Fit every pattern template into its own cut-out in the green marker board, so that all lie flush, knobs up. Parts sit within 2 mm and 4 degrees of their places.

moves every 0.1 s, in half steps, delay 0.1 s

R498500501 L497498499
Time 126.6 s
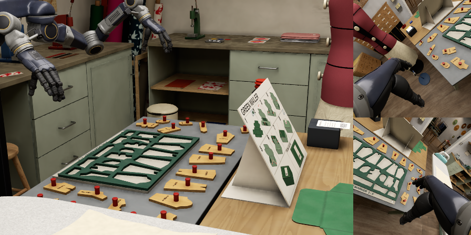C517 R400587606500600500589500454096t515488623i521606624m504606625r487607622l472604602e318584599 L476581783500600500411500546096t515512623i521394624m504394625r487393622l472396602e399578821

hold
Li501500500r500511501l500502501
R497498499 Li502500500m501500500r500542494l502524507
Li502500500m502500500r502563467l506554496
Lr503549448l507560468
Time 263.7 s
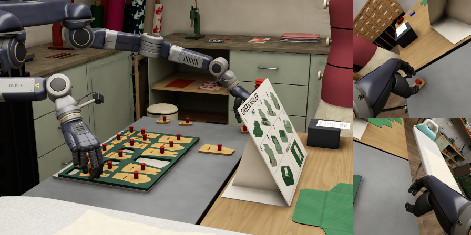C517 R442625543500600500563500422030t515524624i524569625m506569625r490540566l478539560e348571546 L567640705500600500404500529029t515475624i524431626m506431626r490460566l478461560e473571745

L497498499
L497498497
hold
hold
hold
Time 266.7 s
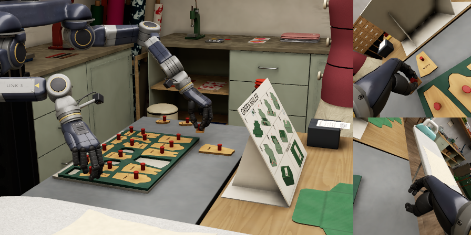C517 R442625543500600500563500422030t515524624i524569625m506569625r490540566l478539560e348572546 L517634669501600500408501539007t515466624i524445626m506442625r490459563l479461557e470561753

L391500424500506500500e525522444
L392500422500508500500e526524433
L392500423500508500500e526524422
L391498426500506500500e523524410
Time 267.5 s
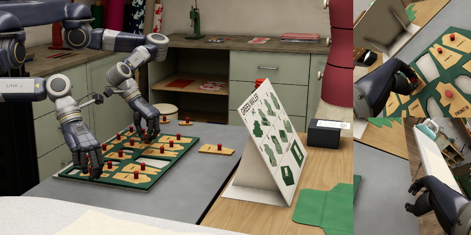C517 R442625543500600500563500422030t515524624i524569625m506569625r490540566l478539560e348572546 L470634636500600501413500549007t515466624i524445626m506442625r490459563l479461557e479570720

L391500426499506498500e477522371
L389498425502506495500e463518364
L389498425503508492500e447510362
L389504425503508492500e432508368
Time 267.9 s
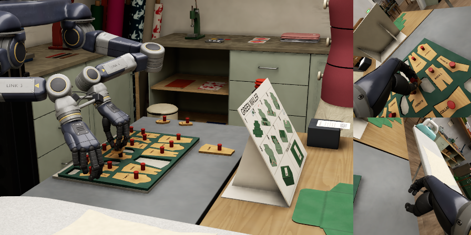C517 R442625543500600500563500422030t515524624i524569625m506569625r490540566l478539560e348571546 L447634619503600501415502553007t515466624i524445626m506442625r490459563l479461557e474575691

L389510427503508492500e420510380
L400518436503506492500e415514399
L417524446502506490500e419510421
L445522467501504493500
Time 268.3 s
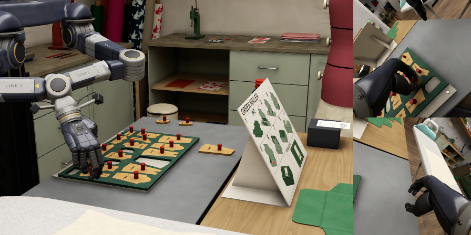C517 R442625543500600500563500422030t515524624i524569625m506569625r490540566l478539560e348571546 L424637603509599504418505557007t515466624i524445626m506442625r490459563l479461557e458577665

L472516484501502497500
L490508496
L498502501
hold
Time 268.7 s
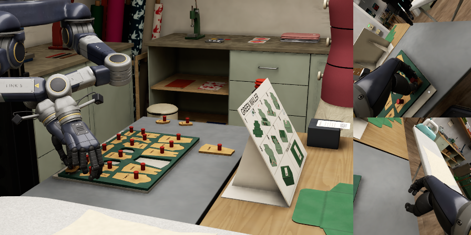C517 R442625543500600500563500422030t515524624i524569625m506569625r490540566l478539560e348571546 L416641598513599506419507559007t515466624i524445626m506442625r490459563l479461557e449579658

hold
Lt499498499r500500499
hold
L500498504
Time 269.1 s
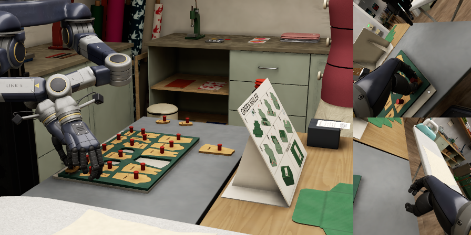C517 R442625543500600500563500422030t515524624i524569625m506569625r490540566l478539560e348571546 L416641598512599505419507559007t515466624i524445626m506442625r490459563l479461557e449579658

hold
L502498504499500498500
hold
Lt501497500
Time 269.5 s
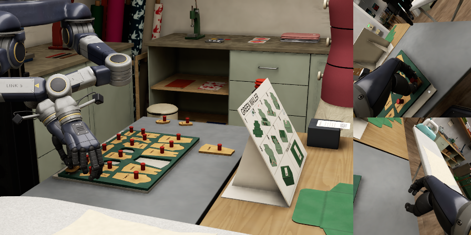C517 R442625543500600500563500422030t515524624i524569625m506569625r490540566l478539560e348571546 L416641598513599505419507559007t514466624i524445626m506442625r490459562l479461557e450579658

hold
L496500502501498497500
L494504500499494492500
L494506500498494490500
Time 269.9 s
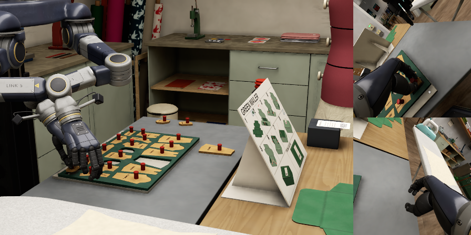C517 R442625543500600500563500422030t515524624i524569625m506569625r490540566l478539560e348571546 L416641598514599506419508558007t515466624i524445626m506442625r490459562l479461557e449579658

L497508503
L496506502
L496504500499500498500
L496502500497500503500
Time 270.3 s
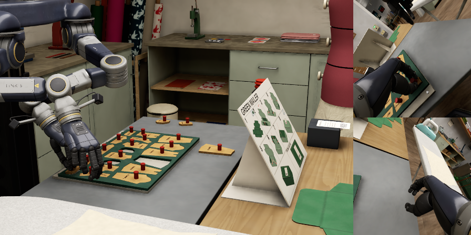C517 R442625543500600500563500422030t515524624i524569625m506569625r490540566l478539560e348571546 L416642598518598505418512556007t515466624i524445626m506442625r490459562l479461557e446580656

L499506503496500510500
L504508505494500516500
L507508506492500516500
L506504504493500514500
